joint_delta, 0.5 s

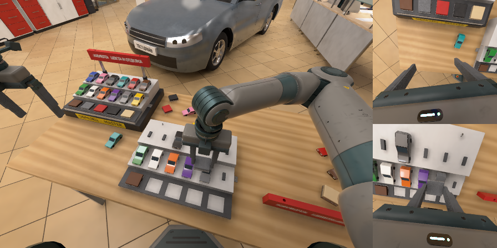R joints 86 23 -86 137 89 -95 126, 376 -56 127, 0 -1 -100, -22 -97 1, 55. L joints 98 76 -83 105 96 -104 29, 505 521 238, 0 0 -100, 0 -100 0, 128. Torso joints 674. Base. Head 0 48. Camera 134 2 597, 67 0 -75, 0 -100 0

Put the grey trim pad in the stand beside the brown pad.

R499248484354487506622490 L501499501501501499502500 B500500500 E499500
